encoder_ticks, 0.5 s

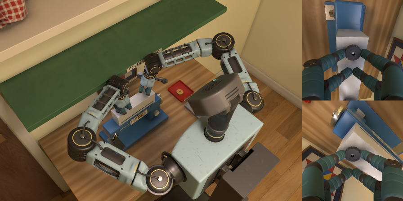R joints 106 30 -107 98 92 -72 -63, 516 -79 274, 21 5 -98, -63 77 -10, 22, tips 18 -19 131, 19 19 130, -19 5 126, -19 -7 126. L joints 104 31 -104 98 -85 73 69, 504 75 273, 15 -8 -98, 99 5 15, 22, tips 19 20 131, 19 -18 130, -19 -8 127, -19 7 127. Torso joints 770. Base. Camera -141 444 1349, 44 -38 -81, -65 -76 0
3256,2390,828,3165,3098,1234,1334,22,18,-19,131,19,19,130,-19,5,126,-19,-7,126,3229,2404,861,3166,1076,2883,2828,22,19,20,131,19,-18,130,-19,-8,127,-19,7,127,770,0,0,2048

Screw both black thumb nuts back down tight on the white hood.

3273,2387,808,3167,3080,1193,2178,6,18,-5,126,19,-1,123,-19,0,124,-19,-1,124,3209,2411,885,3168,1091,2949,1988,7,19,5,125,19,0,123,-19,-2,124,-19,1,124,769,0,0,2048
